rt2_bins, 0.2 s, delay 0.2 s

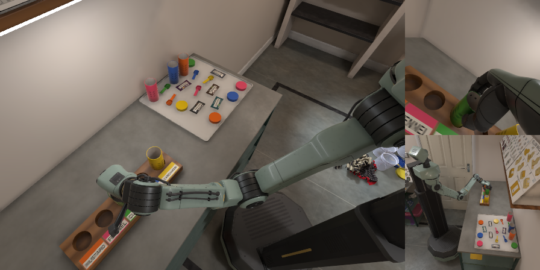R 233 694 111, 14 10 -99, 81 57 17, 49, tips 19 21 149, 31 88 150, 8 89 150, -14 52 67. Base. Camera -75 526 822, 52 -20 -83, -31 -95 4

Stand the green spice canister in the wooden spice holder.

0 128 128 129 128 128 128 179 128 128 128 128 128 128 128 128 128 128 128 128 128 128 128
